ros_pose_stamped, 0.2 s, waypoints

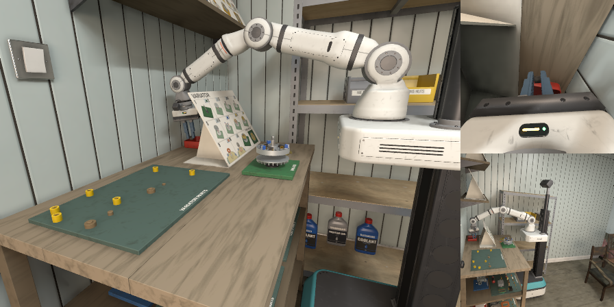R 768 -32 917, -7 -12 -99, 96 26 -10, 14. Base. Camera 200 888 1117, 37 -89 -26, -93 -38 -2
pose: {position: {x: 0.7679, y: -0.0321, z: 0.9167}, orientation: {x: 0.606, y: 0.793, z: -0.068, w: 0.007}}
gripper: {position: 0.0135}
base: {forward: 0.0000, left: 0.0000, turn_left: 0.000}

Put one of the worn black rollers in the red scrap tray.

pose: {position: {x: 0.7735, y: -0.0715, z: 0.9154}, orientation: {x: 0.664, y: 0.747, z: -0.036, w: -0.001}}
gripper: {position: 0.0119}
base: {forward: -0.0001, left: 0.0000, turn_left: 0.000}
